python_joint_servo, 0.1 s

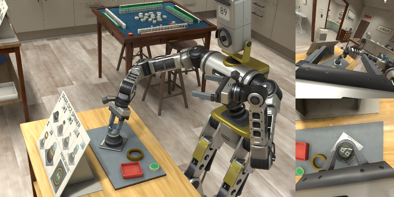R joints 63 45 -63 95 -123 84 46, 541 -233 97, 34 0 -94, -3 -100 -1, 53. L joints 48 32 13 122 -83 84 3, 399 171 467, 44 -90 -7, -89 -44 13, 110. Torso joints 401. Base. Camera 1347 1124 1155, -52 -70 -49, -81 58 3
right.servo_j([1.093, 0.781, -1.106, 1.657, -2.139, 1.461, 0.799])
right.gripper.move(0.053)
left.servo_j([0.832, 0.554, 0.220, 2.133, -1.453, 1.464, 0.055])
left.gripper.move(0.110)
torso.move(0.401)
base.move(0.000, 0.000, 0.000)

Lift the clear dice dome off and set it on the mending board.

right.servo_j([1.154, 0.760, -1.086, 1.653, -2.102, 1.527, 0.789])
right.gripper.move(0.049)
